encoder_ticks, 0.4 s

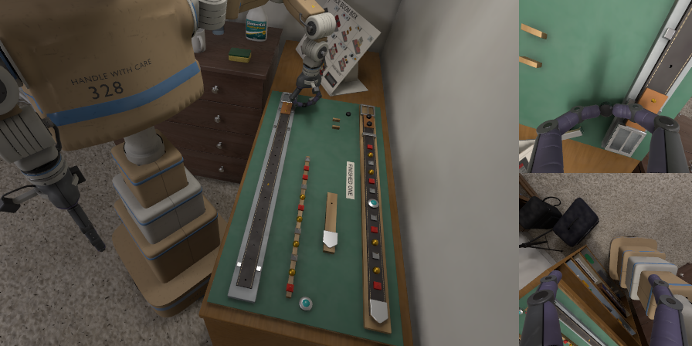R joints 129 35 -116 130 -68 21 3, 307 -236 214, 0 1 -100, -100 1 0, 126, tips 0 -74 146, 0 74 147. L joints 77 101 -98 106 -68 -4 156, 181 585 49, 0 1 -100, -47 -88 -1, 14, tips 0 17 130, 0 -14 130. Torso joints 514. Base. Camera 772 -194 757, -47 45 -76, 65 76 4
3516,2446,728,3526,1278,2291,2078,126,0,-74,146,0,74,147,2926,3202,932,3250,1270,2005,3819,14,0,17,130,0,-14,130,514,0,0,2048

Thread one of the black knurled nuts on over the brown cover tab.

3515,2444,726,3524,1279,2290,2076,126,0,-74,146,0,74,147,2955,3319,861,3392,1298,1962,3920,0,0,15,129,0,-9,128,515,0,0,2048
